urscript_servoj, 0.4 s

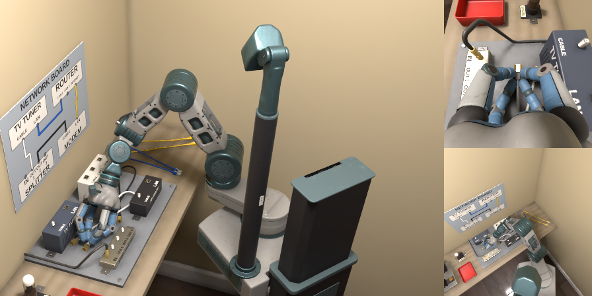R joints -24 -27 26 123 -45 13 76, 259 491 34, -43 57 -70, 87 4 -50, 15, tips 0 -19 157, 18 0 157, 0 16 156, -16 0 156. Torso joints 552. Base. Camera -910 912 1312, 64 -47 -61, -55 -83 7
servoj([-0.4160, -0.4650, 0.4460, 2.1448, -0.7909, 0.2305, 1.3223])
rq_move(230)
set_thumb([0.000, -0.019, 0.157])
set_index([0.018, 0.000, 0.157])
set_middle([0.000, 0.016, 0.156])
set_ring([-0.016, 0.000, 0.156])
set_torso([0.552])
set_base([0.000, 0.000, 0.0000])

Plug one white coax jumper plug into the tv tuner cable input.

servoj([-0.4181, -0.4645, 0.4543, 2.1432, -0.7867, 0.2280, 1.3205])
rq_move(222)
set_thumb([0.000, -0.016, 0.157])
set_index([0.016, 0.000, 0.157])
set_middle([0.000, 0.015, 0.156])
set_ring([-0.014, 0.000, 0.156])
set_base([0.000, 0.000, 0.0004])
